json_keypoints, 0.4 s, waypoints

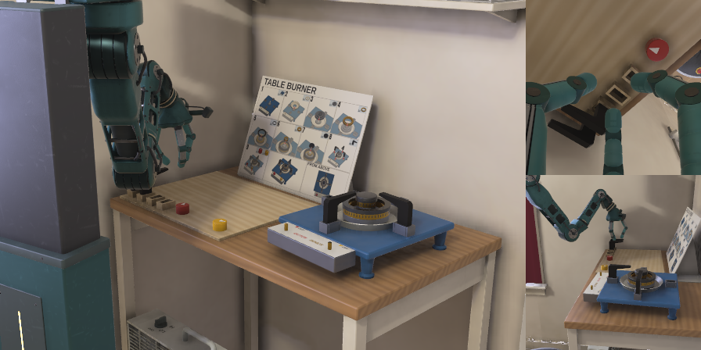R 508 189 130, 8 -4 -100, -99 9 -8, 40, tips 0 -28 153, 25 14 152, -25 14 152. Base. Camera -923 -949 646, 81 50 -29, 52 -85 0
{"arm": {"points": [498.4, 193.5, 249.4, 537.4, 186.0, 132.4, 478.1, 191.5, 127.5], "thumb": [0.0, -27.8, 152.6], "index": [24.6, 14.2, 152.1], "middle": [-24.5, 14.2, 152.2]}, "base": [0.0, 0.0, 0.000]}

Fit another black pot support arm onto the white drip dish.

{"arm": {"points": [485.2, 296.8, 227.5, 528.7, 300.3, 111.8, 470.5, 285.1, 105.2], "thumb": [0.0, -28.4, 152.2], "index": [24.7, 14.4, 152.0], "middle": [-24.3, 13.9, 152.4]}, "base": [-0.1, 0.0, 0.000]}
